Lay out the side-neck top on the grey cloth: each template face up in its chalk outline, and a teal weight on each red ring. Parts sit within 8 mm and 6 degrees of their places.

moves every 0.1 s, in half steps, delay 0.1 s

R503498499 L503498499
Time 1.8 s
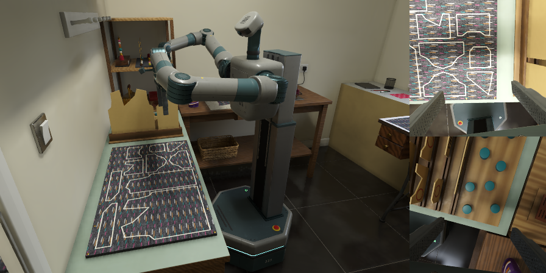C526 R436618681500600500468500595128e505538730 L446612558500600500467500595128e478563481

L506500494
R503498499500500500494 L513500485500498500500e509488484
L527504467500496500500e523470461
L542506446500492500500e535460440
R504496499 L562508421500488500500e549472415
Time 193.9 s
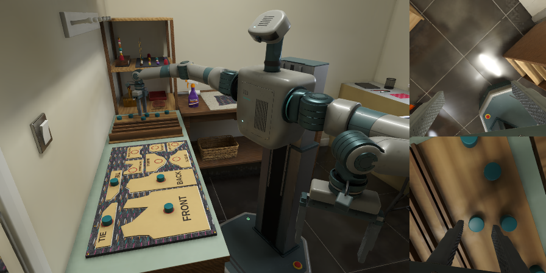C526 R391658665500600500531500595054e472578642 L573630358500600500408500540128e657574364

hold
hold
R503508499
R503520499
R503536499
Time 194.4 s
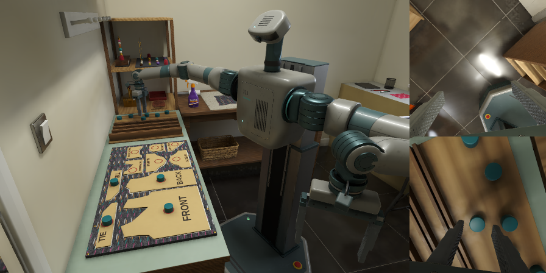C526 R391658664500600500531500595054e472578643 L573630358500600500408500540128e657574364

R503548497
R505546497
R505538497
R503522499
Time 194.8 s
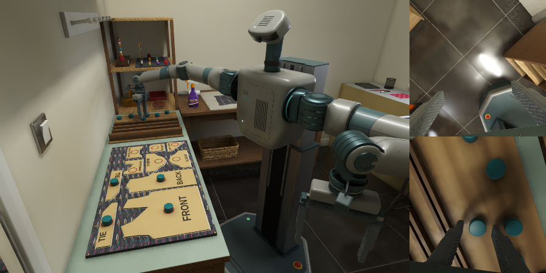C526 R391664664500600500531500595054e471579642 L573630358500600500408500540128e657574364

hold
hold
hold
hold
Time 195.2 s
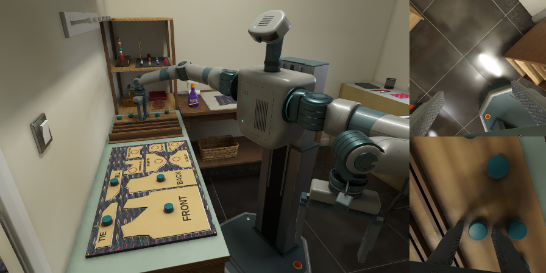C526 R391667664500600500531500595054e471579641 L573630358500600500408500540128e657574364

R503498499500500500460
R503498499500500500460
R502498501500500500460
R502496501500500500467
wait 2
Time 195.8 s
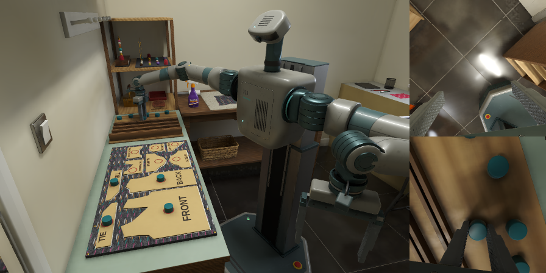C526 R391667664500600500531500595033e470579641 L573630358500600500408500540128e657574364

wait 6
R503484497
R504472493
R507452479
R509438459e530502518
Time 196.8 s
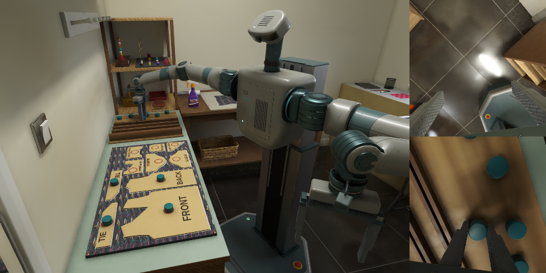C526 R391666664500600500531500595033e471579642 L573630358500600500408500540128e657574364

R512434428e535506521
R517440398e535510521
R521454366
R524470340
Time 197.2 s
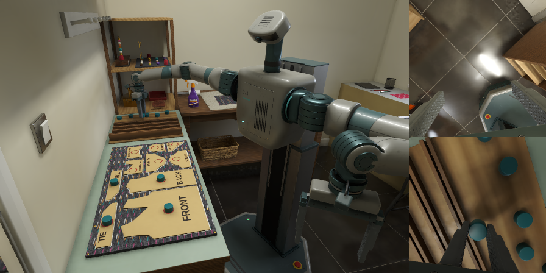C526 R393657655500600500531500595033e477579645 L573630358500600500408500540128e657574364

R528480322
R531486313
R532488309
R533490307
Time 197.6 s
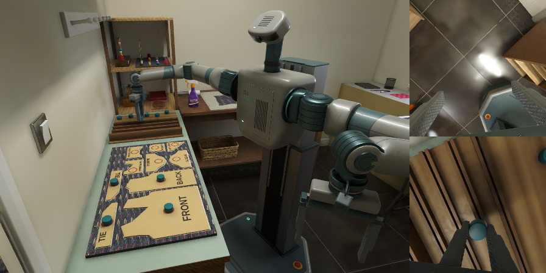C526 R396654629499600501531499595033e479580646 L573630358500600500408500540128e657574364

R531492306
R533492307
R533492305
R533492305
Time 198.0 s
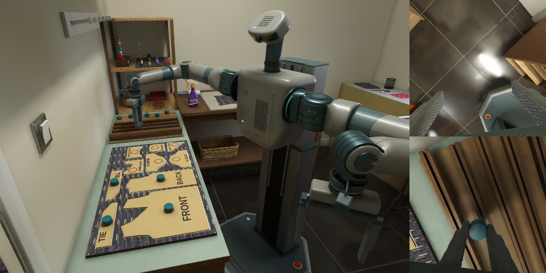C526 R400652600499600501531499595033e473578643 L573630358500600500408500540128e657574364

R531492304e411478429 Le499500502
R531492306e406476417
R531492306e402470405
R530492308
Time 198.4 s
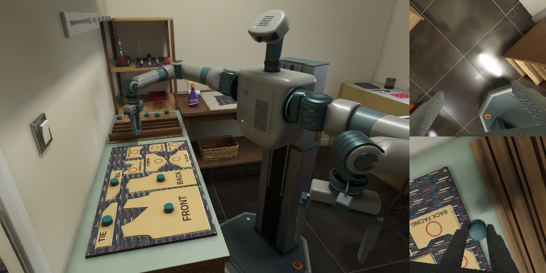C526 R404651570500600500531500595033e460575633 L573630358500600500408500540128e657574364

R531490311
R531490311
R531492313e409474361
R530496317
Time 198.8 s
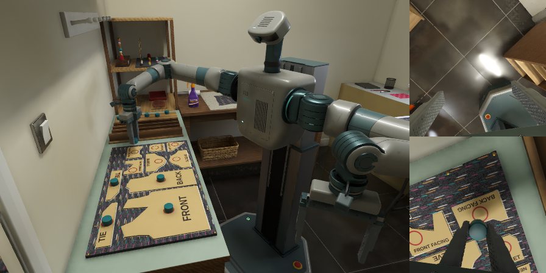C526 R408650540500600500531500595033e445571616 L573630358500600500408500540128e657575364

R527506332
R524520355
R520538387
R515552417
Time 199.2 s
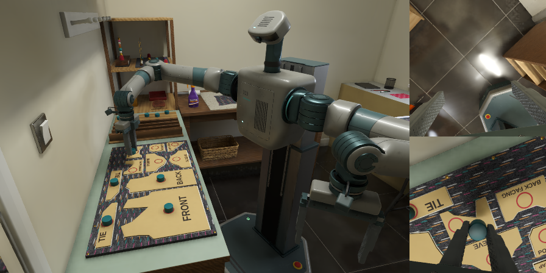C526 R412651513500600501531499595033e433569594 L573630358500600500408500540128e657575364

R510562449
R506562475e488528465
R503552490e493520477
R501538498
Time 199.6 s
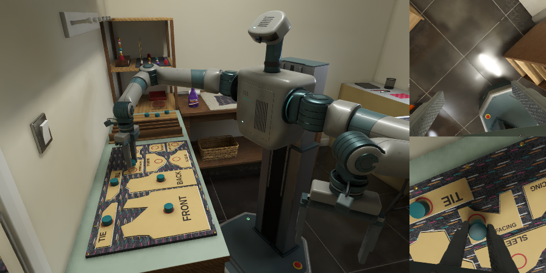C526 R414660502500600500531500595033e428572584 L573630358500600500408500540128e657575364

R500520500
R501510503500500500521
hold
hold
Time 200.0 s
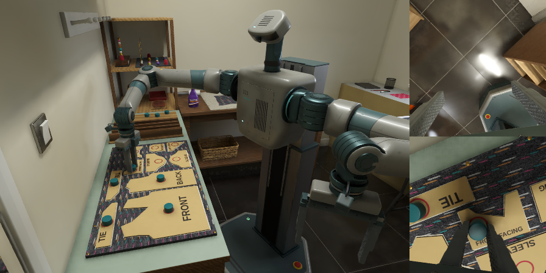C526 R414665502500600500531500595034e428574583 L573630358500600500408500540128e658574364

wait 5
R501500504
hold
hold
hold
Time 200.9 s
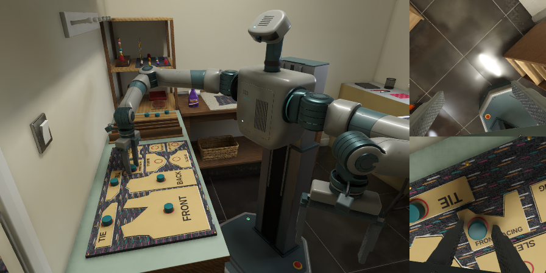C526 R414665502500600500531500595054e428574583 L573630358500600500408500540128e657574364

R499500502
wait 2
R501484503
R503466505
R502438513
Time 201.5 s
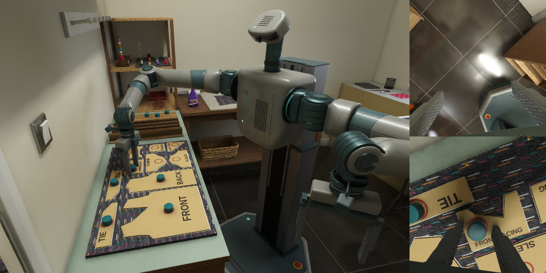C526 R414665502500600500531500595054e428574583 L573630358500600500408500540128e657574364

R502420528
R500414552
R500424582
R500448615e544480602
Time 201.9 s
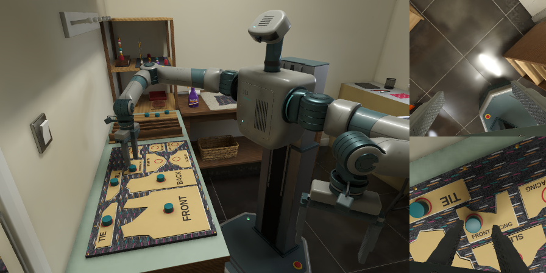C526 R414655505500600500531500595054e430570587 L573630358500600500408500540128e657574364

R499470644
R500488668
R501500680
R501508687
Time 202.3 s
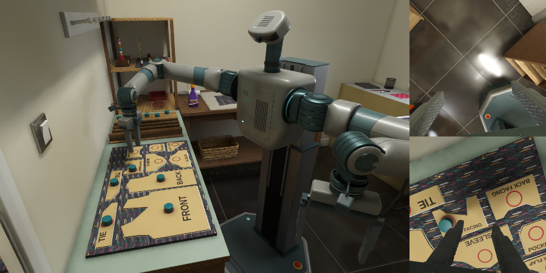C526 R413648525500600500531500595054e438568606 L573630358500600500408500540128e657575364

R500510689
R502510691
R502510691
R502510691
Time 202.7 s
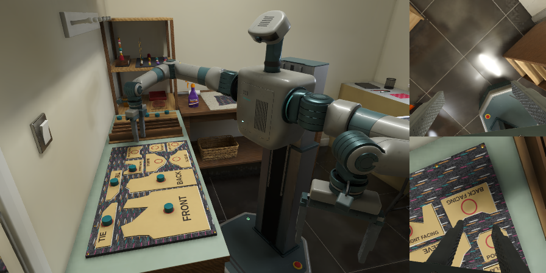C526 R413650554500600499531501595054e455574628 L573630358500600500408500540128e657575364

R502510691
R502510691e615530575
R502510691e610532565
R502510691e600532554
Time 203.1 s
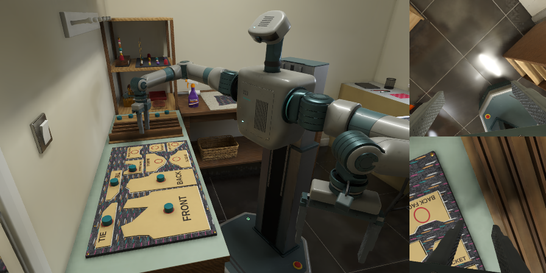C526 R413651583500600499531501595054e474578643 L573630358500600500408500540128e657575364

R502510689e593526545
R502512691e581524536
R502510691e571520528
R500510690e556512522
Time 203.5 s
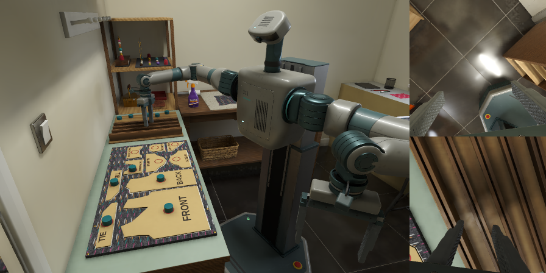C526 R413653613501600499531501595054e489583651 L573630358500600500408500540128e657575364

R500510689e543508516
R502510691e532508510
R500508689e517504505
R501508680e502500501
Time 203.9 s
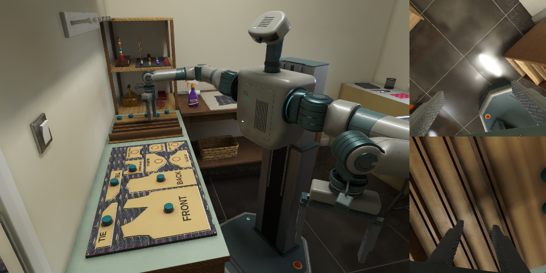C526 R413655642501600499531501595054e497585654 L573630358500600500408500540128e657575364

R501508666e489498496
R500504642
R499504617
R499502585
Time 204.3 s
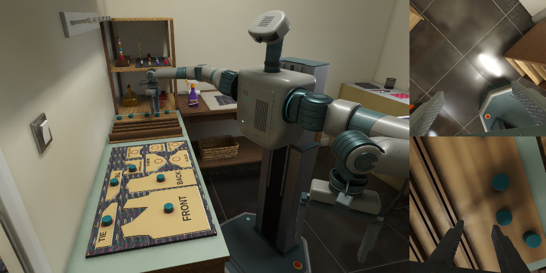C526 R414657669501600499531501595054e496585654 L573630358500600500408500540128e657575364

R499500558
hold
hold
hold
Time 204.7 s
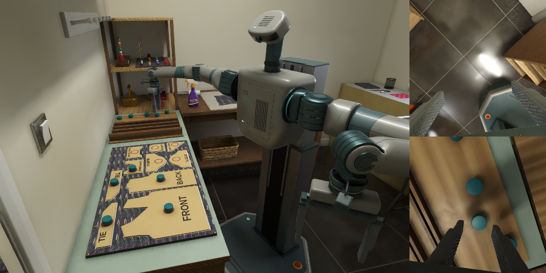C526 R414657680500600499531501595054e493584653 L573630358500600500408500540128e657575364

hold
hold
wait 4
R503506499
R503518499
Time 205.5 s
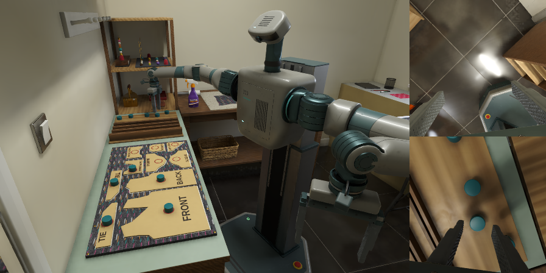C526 R413657681500600500531500595054e493584653 L573630358500600500408500540128e657575364

R503536499
R500548500
R500548500
R500538500
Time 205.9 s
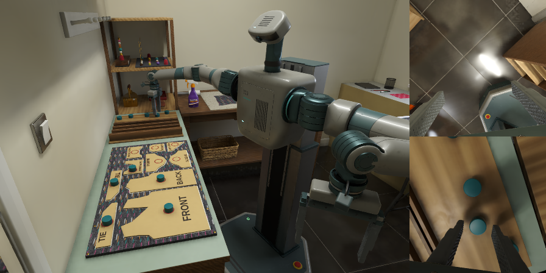C526 R413663680500600500531500595054e492584652 L573630358500600500408500540128e657575364

R502522501
hold
hold
hold
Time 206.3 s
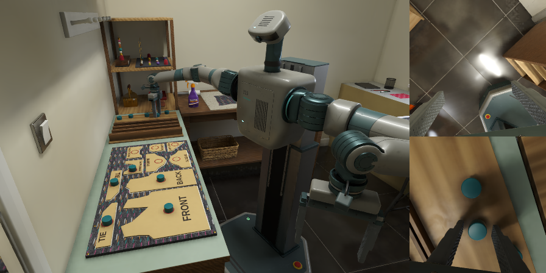C526 R413667681500600500531500595054e491585652 L573630358500600500408500540128e657575364

R503498499500500500460
R503498499500500500460
R502498501500500500463
hold
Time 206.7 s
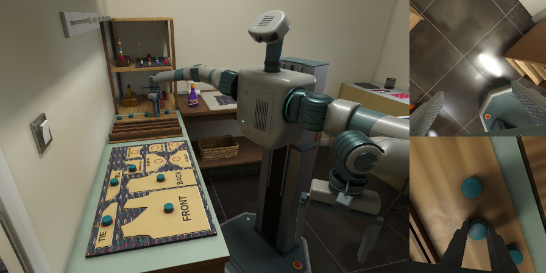C526 R413667680500600500531500595033e491585652 L573630358500600500408500540128e657575364

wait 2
R503486499
R504472495
R507452479
R511438459e530502511
R516434429e540508514
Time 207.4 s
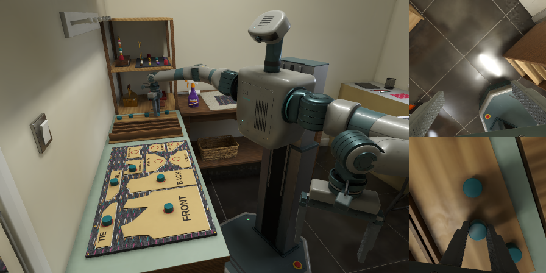C526 R413664680500600500531500595033e493584653 L573630358500600500408500540128e657575364

R520440402
R526454370
R531468344
R535480327e529502509
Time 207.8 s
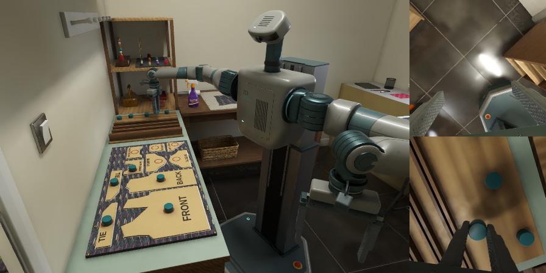C526 R415656667500600501531499595033e499585655 L573630358500600500408500540128e657575364

R536486314e515502505
R538490311e500502500
R538490309e485502495
R538492309e469500491
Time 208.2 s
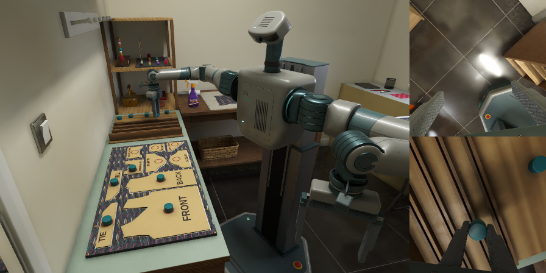C526 R420653640500600501531499595033e503585656 L573630358500600500408500540128e657575364

R538492309e452494485
R538492309e439486481
R538492309e424482474
R538492309e408480465
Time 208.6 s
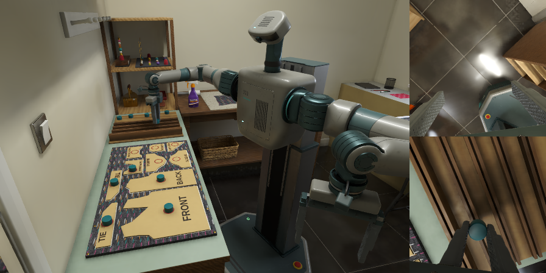C526 R425652610500600501531499595033e497585654 L573630358500600500408500540128e657575364

R538492309
R538492311
R538492311
R540492311
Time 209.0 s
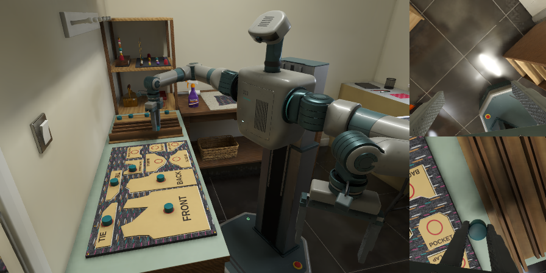C526 R430651581500600501531499595033e482581648 L573630358500600500408500540128e657575364

R538492309
R540494311e353460373
R538498315e358462358
R535508333e373466354
